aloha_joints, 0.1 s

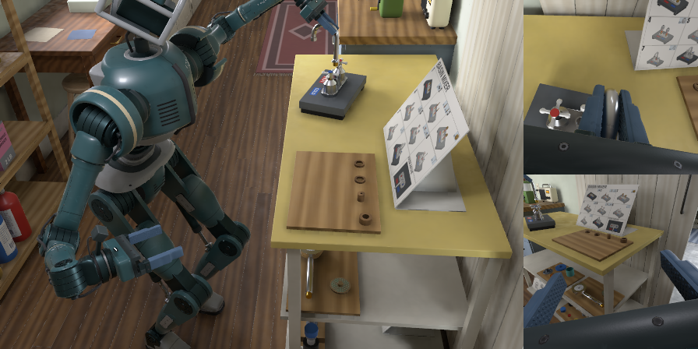R joints -14 35 51 105 124 -93 105, 333 -399 183, 52 85 -7, 84 -50 23, 110. L joints 117 113 -83 102 -86 75 -10, 356 603 291, 75 2 -66, 3 -100 -1, 17. Torso joints 335. Base. Camera 899 -1010 952, -37 71 -60, 90 44 -5
[2.036, 1.968, -1.448, 1.781, -1.499, 1.312, -0.170, 0.15, -0.244, 0.607, 0.897, 1.829, 2.171, -1.620, 1.837, 1.00, 0.335, 0.000, 0.000, 0.000]

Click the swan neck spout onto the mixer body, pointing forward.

[2.025, 2.011, -1.488, 1.683, -1.448, 1.283, -0.333, 0.00, -0.244, 0.607, 0.896, 1.828, 2.171, -1.621, 1.836, 1.00, 0.335, 0.000, 0.000, 0.000]
